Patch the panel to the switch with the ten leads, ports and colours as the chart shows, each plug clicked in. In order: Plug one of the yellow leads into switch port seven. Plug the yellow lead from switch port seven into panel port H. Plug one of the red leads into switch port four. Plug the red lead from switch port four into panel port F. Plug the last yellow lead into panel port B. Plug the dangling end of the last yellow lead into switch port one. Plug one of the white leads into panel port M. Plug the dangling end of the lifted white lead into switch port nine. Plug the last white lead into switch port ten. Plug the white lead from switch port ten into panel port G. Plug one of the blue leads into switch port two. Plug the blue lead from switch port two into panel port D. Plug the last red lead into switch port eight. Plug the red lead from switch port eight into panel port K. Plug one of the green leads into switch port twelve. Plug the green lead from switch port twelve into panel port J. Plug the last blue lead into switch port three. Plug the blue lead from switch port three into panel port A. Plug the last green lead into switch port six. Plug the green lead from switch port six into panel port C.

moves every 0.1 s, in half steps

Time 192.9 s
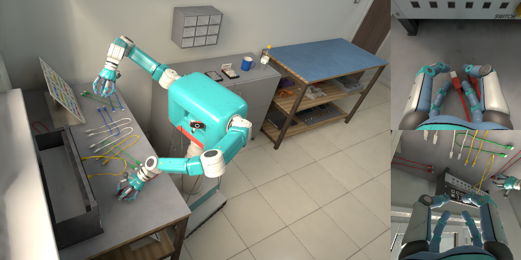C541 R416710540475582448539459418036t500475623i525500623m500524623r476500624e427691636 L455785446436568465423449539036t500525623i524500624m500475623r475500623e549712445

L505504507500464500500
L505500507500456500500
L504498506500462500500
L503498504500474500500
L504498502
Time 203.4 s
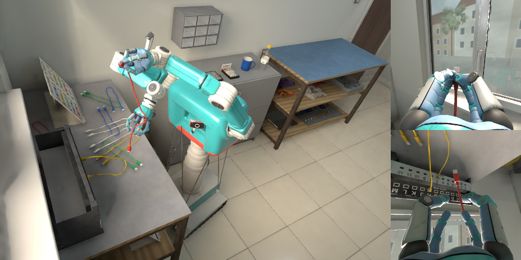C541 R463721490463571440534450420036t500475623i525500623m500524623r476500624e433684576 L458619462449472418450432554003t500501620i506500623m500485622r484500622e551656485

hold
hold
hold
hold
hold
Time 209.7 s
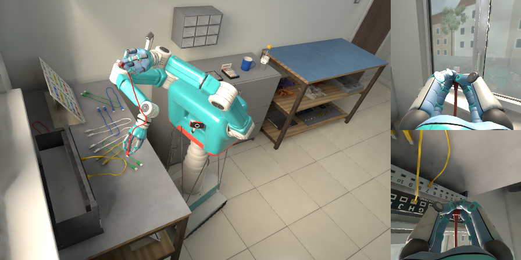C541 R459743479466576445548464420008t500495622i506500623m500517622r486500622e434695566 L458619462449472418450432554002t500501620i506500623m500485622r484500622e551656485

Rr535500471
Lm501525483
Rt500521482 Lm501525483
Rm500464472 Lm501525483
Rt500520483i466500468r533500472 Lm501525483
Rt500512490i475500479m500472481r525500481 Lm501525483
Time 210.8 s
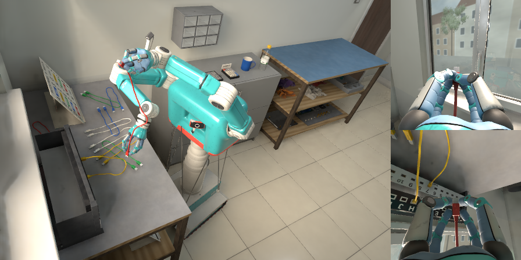C541 R459743479466576445548464420028t500480623i518500623m500521623r479500623e434695566 L458619462449472418450432554002t500501620i506500623m500485622r484500622e551656485

Rm500501500r498500500 Lm501525483
Lm501525483
Rr501500500 Lm501525483
Lm501525483
Rr501500500 Lm501525483
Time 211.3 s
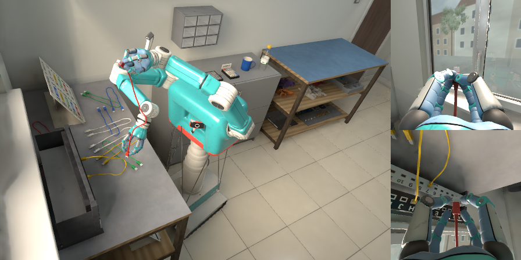C541 R459743479466576445548464420030t500478623i521500623m500522623r478500623e434695566 L458619462449472418450432554002t500501620i506500623m500485622r484500622e551656485

Lm501525483
Lm501525483
Lm501525483
R503498499 Lm501525483
R502498496t500503500i496500500m500496500r504500500 Lm501525483
Rt500504500m500495500r505500500 Lm501525483
Rt500504500i496500500m500495500 Lm501525483
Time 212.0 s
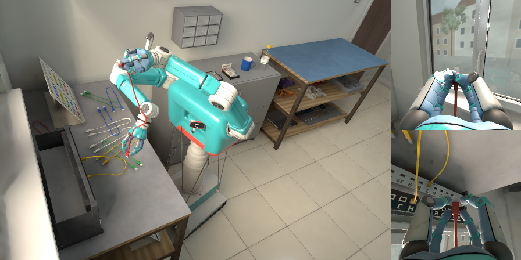C541 R459743478466576445548464420026t500481623i519500623m500520623r480500623e434695566 L458619462449472418450432554002t500501620i506500623m500485622r484500622e551656485

Rt500504500i495500500m500495500r505500500 Lm501525483
Rt500504500i495500500m500499500r501500500 Lm501525483
Rt500504500i495500500 Lm501525483
Rt500504500i495500500m500500499r500500499 Lm501525483
Rt500504500i495500500 Lm501525483
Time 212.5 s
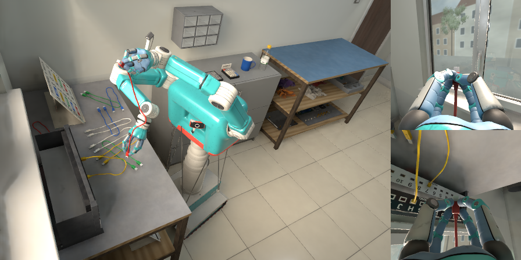C541 R459743478466576445548464420018t500486623i513500623m500518624r482500624e434695566 L458619462449472418450432554002t500501620i506500623m500485622r484500622e551656485

Rt500504501i495500500 Lm501525483
Rt500504500i495500500 Lm501525483
Rt500505500i495500500 Lm501525483
Rt500505500i494500500 Lm501525483
Rt500505500 Lm501525483
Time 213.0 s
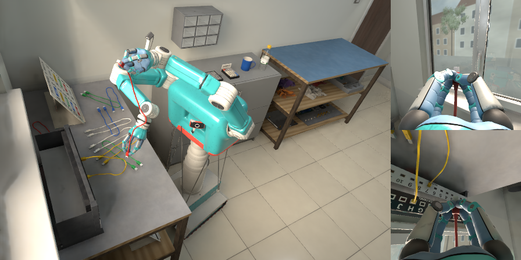C541 R459743478466576445548464420013t500492624i507500624m500518623r482500623e434695566 L458619462449472418450432554002t500501620i506500623m500485622r484500622e551656485

Rt500502499i496500498m500498499r502500499 Lm501525483
Rt500504497i493500495m500494498r505500498 Lm501525483
Lm501525483
Rt500505497i492500496m500494498r506500498 Lm501525483
Lm501525483
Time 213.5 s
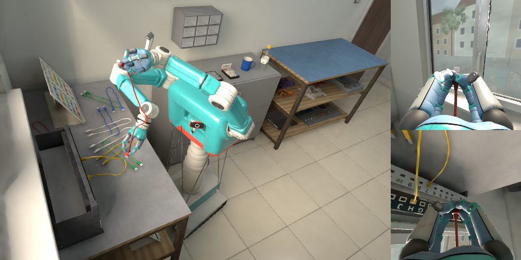C541 R459743478466576445548464420010t500493623i506500623m500516623r483500623e434695566 L458619462449472418450432554002t500501620i506500623m500485622r484500622e551656485

Lm501525483
Rt500504498i493500496 Lm501525483
Lm501525483
Lm501525483
Ri494500497 Lm501525483
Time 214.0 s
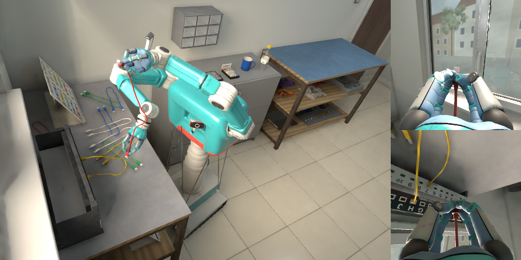C541 R459743478466576445548464420010t500493623i506500624m500516623r483500623e434695566 L458619462449472418450432554002t500501620i506500623m500485622r484500622e551656485

Rt500503498 Lm501525483
Lm501525483
Lm501525483r526499483
Lm501525483r526499483
Rt500503498 Lm501525483r526499483
Ri495500497 Lm501525483r526499483
Lm501525483r526499483
Lm501525483r526499483
Lm501525483r526499483
Lm501525483r526499483
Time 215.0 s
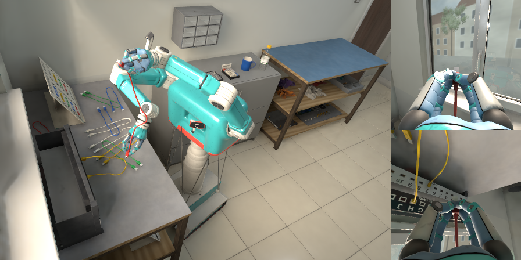C541 R459743478466576445548464420010t500493623i506500623m500516623r483500623e434695566 L458619462449472418450432554002t500501620i506500623m500485622r484500622e551656485

Rt500502498 Lm501525483r526499483
Lm501525483r526499483
Lm501525483r526499483
Lm501525483r526499483
Ri496500497 Lm501525483r526499483
Lm501525483r526499483
Lm501525483r526499483
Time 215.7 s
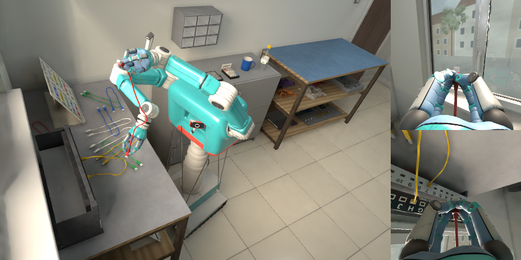C541 R459743478466576445548464420011t500492622i506500623m500516623r483500623e434695566 L458619462449472418450432554002t500501620i506500623m500485622r484500622e551656485

Ri496500498 Lm501525483r526499483
Lm501525483r526499483
Lm501525483r526499483
Lm501525483r526499483
Lm501525483r526499483
Lm501525483r526499483
Lm501525483r526499483
Lm501525483r526499483
Lm501525483r526499483
Rt500502498 Lm501525483r526499483
Lm501525483r526499483
Lm501525483r526499483
Rt500502499 Lm501525483r526499483
Lm501525483r526499483
Lm501525483r526499483
Rt500502499 Lm501525483r526499483
Lm501525483r526499483
Ri497500498 Lm501525483r526499483
Lm501525483r526499483
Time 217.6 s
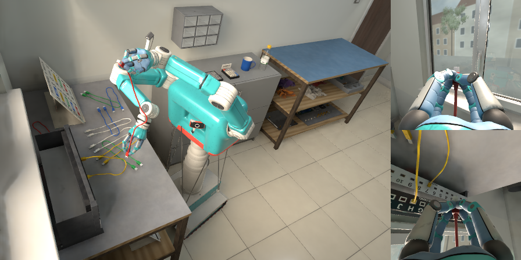C541 R459743478466576445548464420011t500492622i506500623m500516623r483500623e434695566 L458619462449472418450432554002t500501620i506500623m500485622r484500622e551656485

Lm501525483r526499483
Lm501525483r526499483
Lm501525483r526499483
Lm501525483r526499483
Lm501525483r526499483
Lm501525483r526499483
Lm501525483r526499483
Lm501525483r526499483
Lm501525483r526499483
Lm501525483r526499483
Lm501525483r526499483
Lm501525483r526499483
Lm501525483r526499483
Lm501525483r526499483
Rt500500499i499500499 Lm501525483r526499483
Rt500493501i507500501m500500499r501500500 Lm501525483r526499483
Rt500485501i516500502m500504500r497500500 Lm501525483r526499483
Rt500484501i518500502m500505501r496500501 Lm501525483r526499483
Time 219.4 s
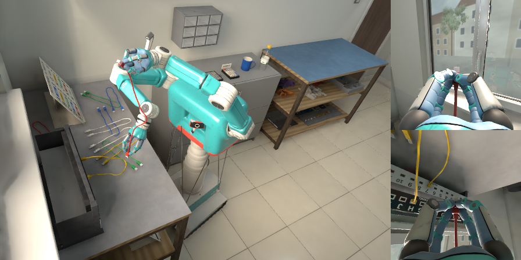C541 R459743478466576445548464420019t500486622i512500623m500518623r482500623e434695566 L458619462449472418450432554002t500501620i506500623m500485622r484500622e551656485

Rt500489500m500505500r496500500 Lm501525483r526499483
Rt500496500i506500499m500503500 Lm501525483r526499483
Ri502500499m500501500 Lm501525483r526499483
Rt500501500i499500499 Lm501525483r526499483
Rt500502500 Lm501525483r526499483
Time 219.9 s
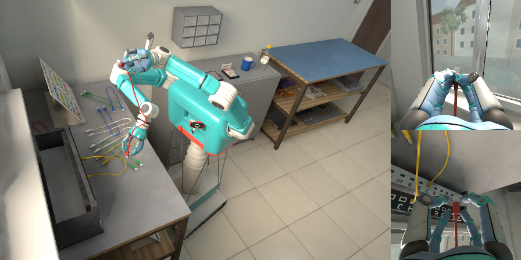C541 R459743478466576445548464420033t500475623i524500623m500522623r478500623e434695566 L458619462449472418450432554002t500501620i506500623m500485622r484500622e551656485

Lm501525483r526499483
Ri499500500 Lm501525483r526499483
Lm501525483r526499483
Rt500501501i499500500 Lm501525483r526499483
R501498498501498498500i499500500 Lm501525483r526499483
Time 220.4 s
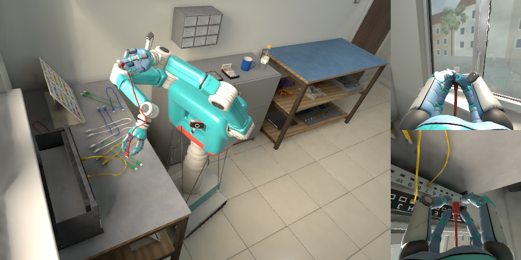C541 R459743478466576445548464420031t500477623i523500623m500522623r478500623e434695566 L458619462449472418450432554002t500501620i506500623m500485622r484500622e551656485

Rt500504500i495500500m500495500r505500500 Lm501525483r526499483
Rt500505500 Lm501525483r526499483
Rt500505500i495500500m500495500r505500500 Lm501525483r526499483
Rt500505500i495500500m500495500r505500500 Lm501525483r526499483
Rt500505500i495500500m500499500r501500500 Lm501525483r526499483
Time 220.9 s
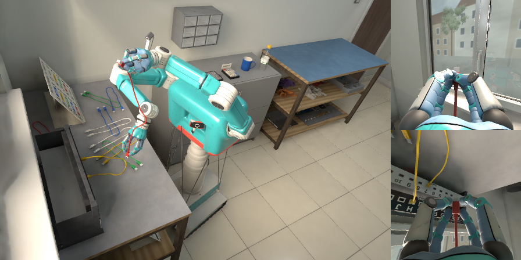C541 R459743478467577445549464421021t500483623i517500623m500518624r482500624e434695566 L458619462449472418450432554002t500501620i506500623m500485622r484500622e551656485

Rt500505500i495500500m500500499 Lm501525483r526499483
Rt500505500i494500500r500500499 Lm501525483r526499483
Rt500505500i494500500 Lm501525483r526499483
Rt500505500i494500500 Lm501525483r526499483
Rt500505500i494500500 Lm501525483r526499483
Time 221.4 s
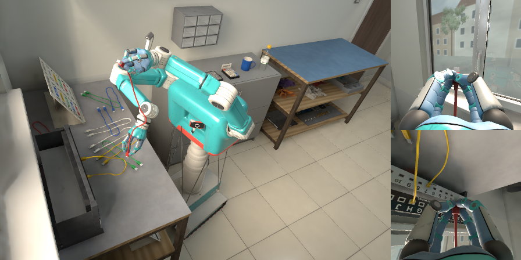C541 R459743478467577445549464421014t500491623i510500624m500518623r482500623e434695566 L458619462449472418450432554002t500501620i506500623m500485622r484500622e551656485

Rt500505500i494500499m500500501 Lm501525483r526499483
Rt500503500i496500499m500499500r501500500 Lm501525483r526499483
Rt500510493i483500489m500484492r516500492 Lm501525483r526499483
Rt500518486i473500478m500473483r527500483 Lm501525483r526499483
Rt500516488i475500481m500476486r524500486 Lm501525483r526499483
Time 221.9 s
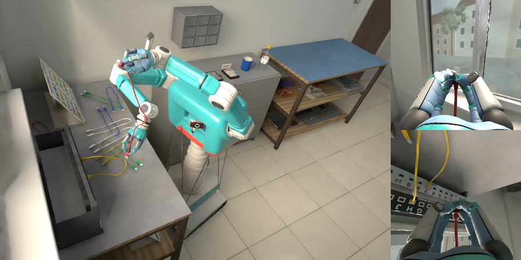C541 R459743478467577445549464421007t500495622i506500623m500516622r484500622e434695566 L458619462449472418450432554002t500501620i506500623m500485622r484500622e551656485

Rt500517487i473500478m500475484r526500483 Lm501525483r526499483
Lm501525483r526499483
Lm501525483r526499483
Rm500474483 Lm501525483r526499483
Ri472500477r527500482 Lm501525483r526499483
Rt500517487i472500476m500473482r528500481 Lm501525483r526499483
Ri471500475m500472481 Lm501525483r526499483
Rr529500480 Lm501525483r526499483
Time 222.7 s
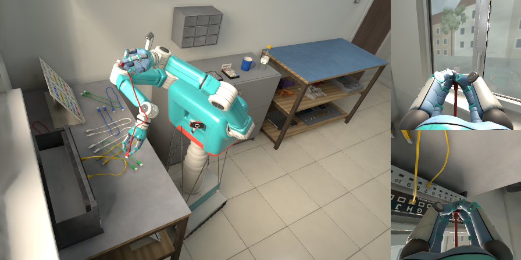C541 R459743478467577445549464421005t500497621i506500623m500515622r485500622e434695566 L458619462449472418450432554002t500501620i506500623m500485622r484500622e551656485

Rt500518486i470500474m500471480r529500479 Lm501525483r526499483
Ri469500472m500471479r530500478 Lm501525483r526499483
Rt500519485m500470479 Lm501525483r526499483
Ri468500471m500470478r531500477 Lm501525483r526499483
Rt500519484i468500470m500469477r532500476 Lm501525483r526499483
Rt500520484 Lm501525483r526499483
Ri467500469m500468476r532500475 Lm501525483r526499483
Rt500520483i467500468m500467475r533500474 Lm501525483r526499483
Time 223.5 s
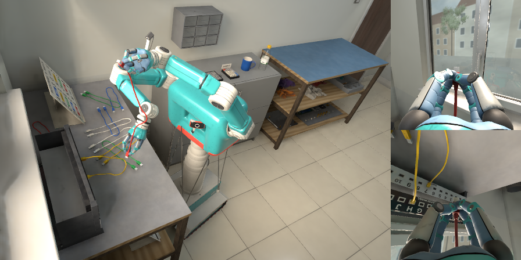C541 R459743478467577445549464421005t500497620i506500623m500515622r485500622e434695566 L458619462449472418450432554002t500501620i506500623m500485622r484500622e551656485

Rt500521483i466500467m500467474 Lm501525483r526499483
Rt500521482i466500466m500466473r534500473 Lm501525483r526499483
R498496504502496505500 L502506501m501525483r526499483
R496498504504490513500 L500520500504502497500m501525483r526499483
R489500508512478526500e504482506 L500546496507504495500m501525483r526499483
R479500514519464543500 L498580495512508490500m501525483r526499483e517508466
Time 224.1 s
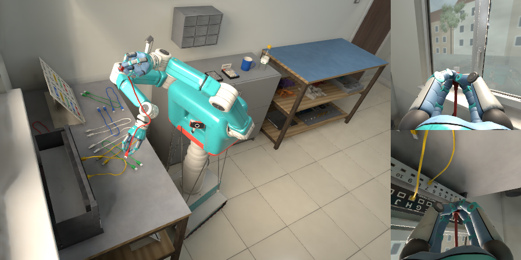C541 R458743479464576445559473424005t500497620i506500623m500516622r485500622e434694566 L458625461448475418449432553002t500501620i506500623m500485622r484500622e552656483

R473500518526454555500 L496604491515510487500m501525483r526499483e517512457
R471500519532450561500 L494614490515512487500t500486489i471500476m501526481r528499481e514518453
R470502521536450563500 L494622490518512487500t500487490i472500478m501525483r526499483
R470502521539450562500 L495622488519512485500i473500478m501525483r526499483
R470502521540452563500 L494620490518512487500m501525483r526499483
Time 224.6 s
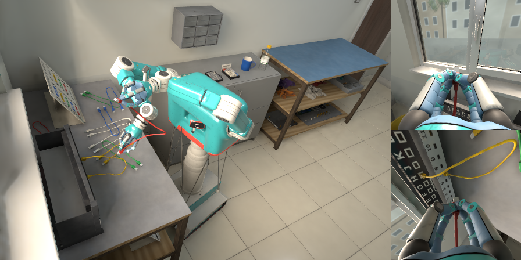C541 R449744483449568447586533460005t500497620i506500623m500516622r485500622e436687569 L456657458437495422446431548002t500501620i506500623m500485622r484500622e556662470

R471502519545454563500r534500472 L494622490518512487500m501525483r526499483
R471502519548456562500e519472498 L495620488518512487500m501525483r526499483
R472502520548458560500e521470499 L495620488517512484500m501525483r526499483
R471502522551460559500e522472495 L494622490517512484500m501525483r526499483
R470502521554462558500e523474494 L492622489518512487500m501525483r526499483
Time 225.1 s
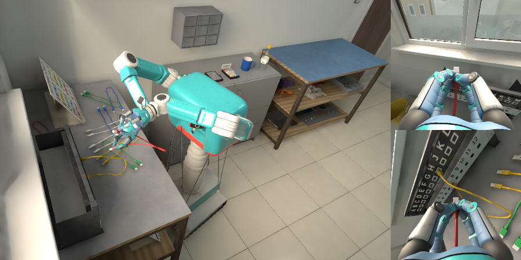C541 R440745489435557450556581519005t500497620i506500623m500516622r485500622e441679569 L453692455429516431442431543002t500501620i506500623m500485622r484500622e555673459

R471502519556462559500 L493620487518512487500m501525483r526499483
R471502519558466558500 L495620488518512487500m501525483r526499483
R473502518556470553500 L494620490518512487500m501525483r526499483
R476502517553474546500 L492622489518512487500m501525483r526499483
R479500514542480537500 L492622489516512486500m501525483r526499483e491554478
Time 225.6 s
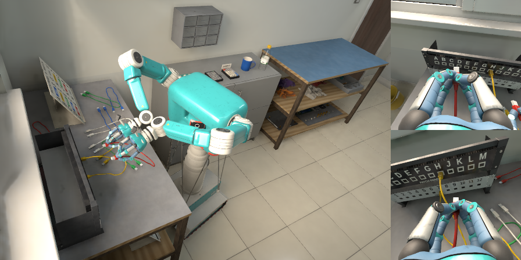C541 R431747494423545455500571570005t500497620i506500623m500516622r485500622e447674566 L451727452426536444438431538002t500501620i506500623m500485622r484500622e553688450

R487498509528488525500 L493620487516512486500m501525483r526499483e492554480
R495498506513494513500 L492618489518512487500m501525483r526499483e492560480
R499498502504498504500 L491616487518512487500m501525483r526499483e489558486
L486606484515510487500m501525483r526499483e487556491
L478584482512508490500m501525483r526499483
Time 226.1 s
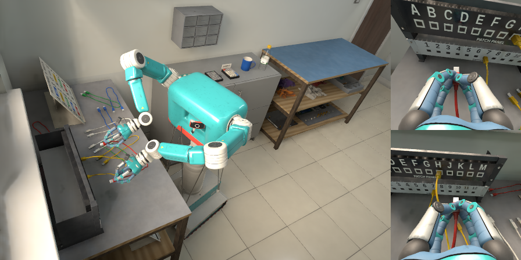C541 R429747495421542456488560579005t500497620i506500623m500516622r485500622e449673565 L448760449426553459433434534002t500501620i506500623m500485622r484500622e550703446

L466556479508506493500m501525483r526499483
L457532474m501525483r526499483
L457514474t500486489i471500476m501526481r528499481
L465504480t500487491i473500478m501525483r526499483
L479498488m501525483r526499483
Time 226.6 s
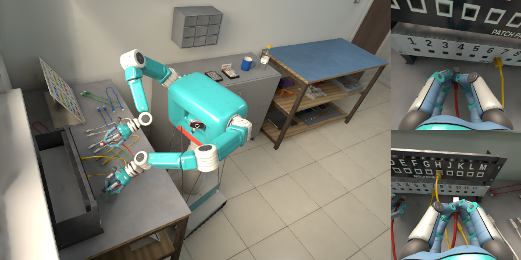C541 R429747495421542456488560579005t500497620i506500623m500516622r485500622e449673565 L438770442427557462432435534002t500501620i506500623m500485622r484500622e542710450

L493496496m501525483r526499483
Lm501525483r526499483
Lm501525483r526499483
Lm501525483r526499483
Lm501525483r526499483
Lm501525483r526499483
Lm501525483r526499483
Lm501525483r526499483
Lm501525483r526499483
Lm501525483r526499483
L496498500m501525483r526499483
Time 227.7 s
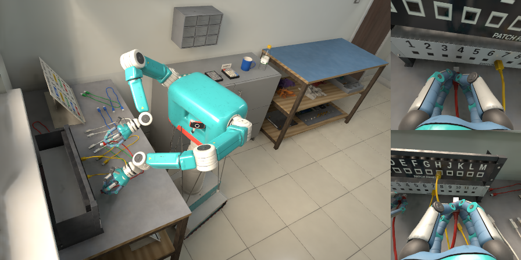C541 R429747495421542456488560579005t500497620i506500623m500516622r485500622e449673565 L437770442427557462432435534002t500501620i506500623m500485622r484500622e542711451

L487500498497502501500m501525483r526499483
L481500497496504500500m501525483r526499483
L482498496496504500500m501525483r526499483
L482498496m501525483r526499483
L485498495m501525483r526499483
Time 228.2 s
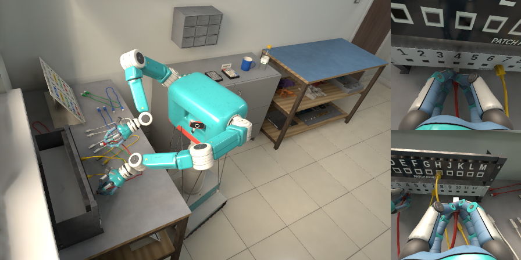C541 R429747495421542456488560579005t500497620i506500623m500516622r485500622e449673565 L431770440426556463433436537002t500501620i506500623m500485622r484500622e538712453

L487498494m501525483r526499483
L489496495m501525483r526499483
L491496496m501525483r526499483
L493496496m501525483r526499483
L495496497m501525483r526499483
